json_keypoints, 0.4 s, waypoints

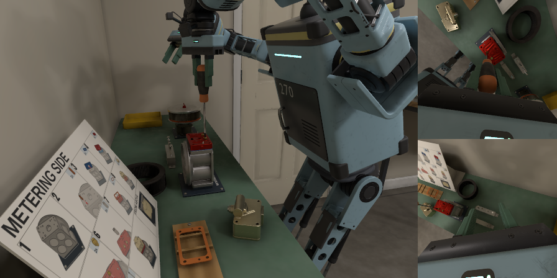R 471 -278 1213, 54 34 -77, 54 -84 0, 50. L 403 37 1170, 1 -1 -100, 63 -78 1, 29. Base. Camera 535 779 1276, -18 -92 -35, -98 20 -3
{"right": {"points": [405.7, -319.2, 1304.8, 452.4, -248.7, 1212.7, 489.8, -307.8, 1213.0]}, "left": {"points": [402.5, 37.4, 1289.8, 418.6, 17.6, 1170.0, 387.9, 55.7, 1169.6]}, "base": [0.0, 0.0, 0.000]}

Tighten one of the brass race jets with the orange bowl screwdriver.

{"right": {"points": [405.9, -319.2, 1304.8, 452.6, -248.6, 1212.8, 490.1, -307.7, 1213.1]}, "left": {"points": [403.0, 36.0, 1287.8, 411.6, 22.4, 1167.9, 395.6, 49.1, 1167.7]}, "base": [0.1, -0.1, 0.000]}
